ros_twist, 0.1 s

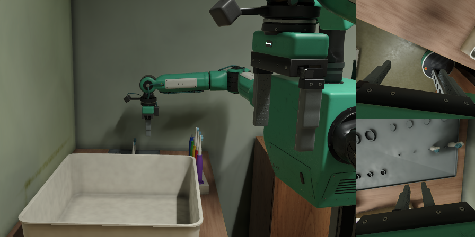R 393 -744 135, -1 1 -100, -22 -98 0, 25. L 432 488 473, 0 0 -100, 0 -100 0, 110. Base. Camera 685 968 606, -23 -95 -23, -97 23 2

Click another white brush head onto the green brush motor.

right_twist: {linear: {x: 0.109, y: -0.188, z: -0.090}, angular: {x: 0.00, y: 0.00, z: -0.04}}
right_gripper: {position: 0.025}
left_twist: {linear: {x: 0.000, y: 0.000, z: 0.000}, angular: {x: 0.00, y: 0.00, z: 0.00}}
left_gripper: {position: 0.110}
cmd_vel: {linear: {x: 0.000, y: 0.000}, angular: {z: 0.00}}
